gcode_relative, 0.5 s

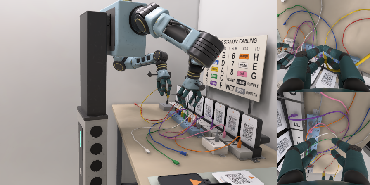R 329 -170 157, 0 21 -98, -100 0 0, 39, tips 19 -28 131, 19 27 131, -19 27 131, -19 -27 131. L 313 29 170, -4 -40 -92, 12 91 -40, 0, tips 18 4 129, 19 -6 130, -19 -4 129, -19 14 130. Base. Camera -344 -1104 407, 39 90 -18, 92 -39 3

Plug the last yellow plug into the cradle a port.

T1 G91 G1 X0.2 Y1.4 Z0.2 A0.0 B0.0 C0.0 S39.0
T2 G91 G1 X0.2 Y1.4 Z-0.1 A-0.1 B0.0 C0.0 S0.6
T2 M100 (thumb) 0.2 19.1 10.5
T2 M100 (index) 0.0 -26.7 17.0
T2 M100 (middle) 0.0 -23.8 16.3
T2 M100 (ring) 0.0 25.4 15.1
M100 (base) 0.0 -0.3 0.0
